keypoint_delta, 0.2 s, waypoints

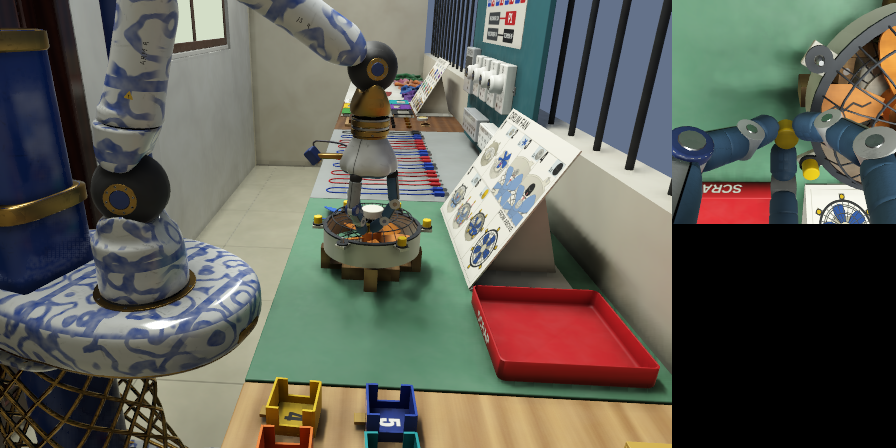R 54 316 779, 0 100 0, 55 0 83, 11, tips 0 -13 146, 13 7 147, -11 6 146. Base. Camera 1256, 0 38 93, 100 -1 0

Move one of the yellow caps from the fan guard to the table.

R539514471507500508495500490t500509496i486492492m512495494 B500500500
